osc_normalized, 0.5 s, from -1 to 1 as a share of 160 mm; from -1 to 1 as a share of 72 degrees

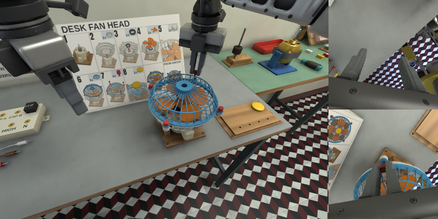R 518 -79 170, 0 0 -100, -41 -91 0, 11. L 313 190 227, 0 0 -100, -63 -78 0, 58. Base. Head 2 47. Camera 120 3 414, 68 3 -73, 4 -100 0

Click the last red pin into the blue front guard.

[-0.004, -0.003, -0.063, 0.000, 0.000, 0.000, 1.00, 0.000, 0.000, 0.000, 0.000, 0.000, 0.000, -0.05, 0.000, 0.000, 0.000, 0.000, 0.000]
